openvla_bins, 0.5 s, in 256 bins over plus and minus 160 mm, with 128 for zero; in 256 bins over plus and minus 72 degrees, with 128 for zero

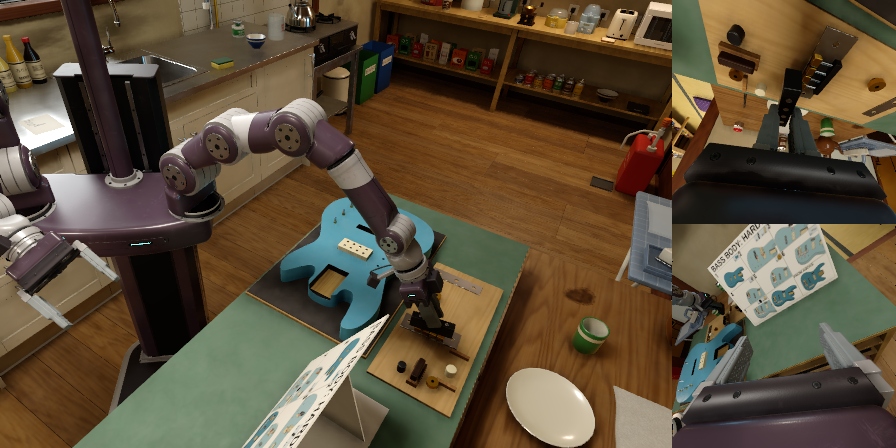R -429 129 760, 76 65 4, -60 71 -37, 94. L 212 201 942, 43 81 40, 36 -56 75, 18. Base. Camera 1684, 6 -79 -61

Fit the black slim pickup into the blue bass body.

128 128 128 128 128 128 255 145 52 174 127 132 132 1 128 128 128
